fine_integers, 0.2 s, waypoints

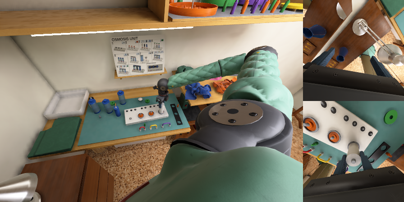R 513 -538 137, -1 0 -100, 23 -97 0, 39. L 470 495 514, 0 0 -100, 0 -100 0, 110. Base. Head -43 46. Camera 116 -54 836, 50 -47 -72, -68 -73 0
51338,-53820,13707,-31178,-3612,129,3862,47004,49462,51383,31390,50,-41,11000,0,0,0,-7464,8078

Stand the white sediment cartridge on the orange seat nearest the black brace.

51359,-53856,13659,-31185,-3666,180,4862,47046,49381,51403,31392,45,-24,11000,4,-7,-4,-7300,8025
